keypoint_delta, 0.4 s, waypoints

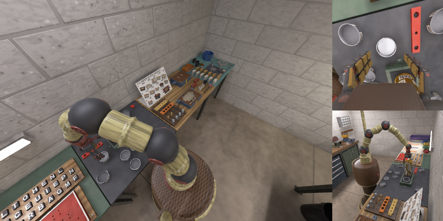R -499 840 269, 1 100 0, -64 1 77, 96. Base. Camera 960, 0 79 62, 100 -1 0

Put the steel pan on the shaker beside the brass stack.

R499547492511502513483500485 B500500500
